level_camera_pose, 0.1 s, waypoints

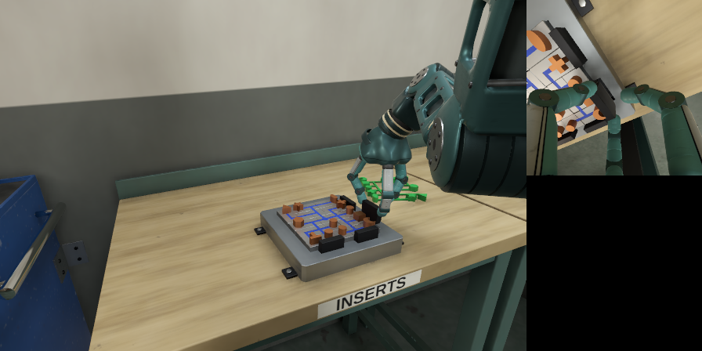R 231 284 561, -1 100 0, 77 0 -64, 41, tips 0 -34 152, 16 9 148, -30 17 152. Base. Camera 366, -2 36 93, 100 5 0
R558571390499600500577500436041t500500500i500500500m500500500 B500500500

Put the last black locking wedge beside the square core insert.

R558572390499600500577500436026t500512497i500500499m515491495 B499500500
